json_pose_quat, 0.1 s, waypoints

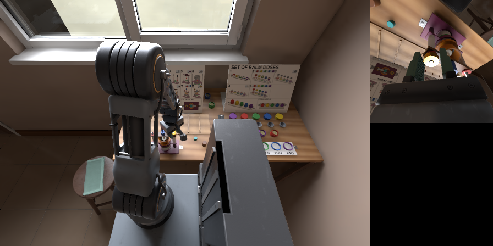R 7 -318 894, 0 0 -100, 73 69 0, 33. Base. Head -89 54. Camera -59 94 1547, 1 -58 -81, -100 -2 0
{"arm": {"position": [0.007, -0.318, 0.894], "rotation": [0.002, -0.396, -0.918, 0.001], "gripper": 0.033}, "base": [0.000, 0.000, 0.000], "head": [-1.550, 0.948]}

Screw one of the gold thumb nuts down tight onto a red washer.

{"arm": {"rotation": [0.001, 0.044, -0.999, 0.002]}, "head": [-1.541, 0.947]}
